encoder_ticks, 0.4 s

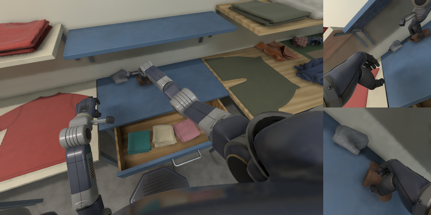R joints -5 62 -27 21 11 -41 19, 757 -93 823, 9 0 -100, 100 4 9, 33, tips 15 23 125, 21 68 126, 4 72 125, -12 73 122, -27 62 109. L joints -57 0 53 119 -4 -54 4, 511 178 932, 47 0 -88, -88 1 -47, 41, tips 15 -19 125, 21 -74 125, 4 -75 125, -12 -75 122, -28 -77 110. Torso joints 581. Base. Head -18 56. Camera 100 -21 1431, 53 -17 -83, -31 -95 0
1989,2759,1745,2287,2172,1582,2264,33,15,23,125,21,68,126,4,72,125,-12,73,122,-27,62,109,1401,2046,2649,3399,2002,1434,2091,41,15,-19,125,21,-74,125,4,-75,125,-12,-75,122,-28,-77,110,581,0,0,2048,1843,2684

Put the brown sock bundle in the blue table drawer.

1981,2773,1749,2250,2181,1594,2256,11,15,29,124,21,59,125,4,66,125,-12,65,122,-27,54,109,1402,2048,2649,3399,2002,1433,2089,41,15,-18,125,21,-74,125,4,-75,125,-12,-75,122,-28,-77,109,581,0,0,2048,1845,2684
